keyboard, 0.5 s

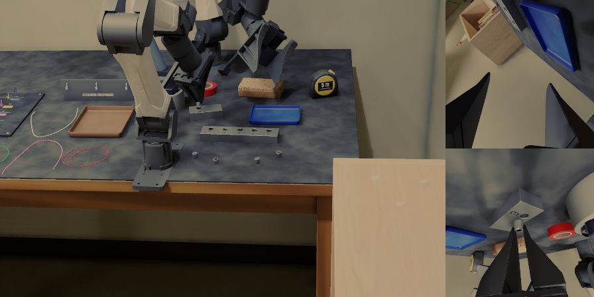R -98 738 1656, 34 83 44, -81 2 58, 11. L 67 698 1693, 28 27 -92, 69 60 39, 75. Camera 788, -2 47 88, 100 5 0

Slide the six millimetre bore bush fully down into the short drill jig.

R> a1 f7 w9 i1 x5
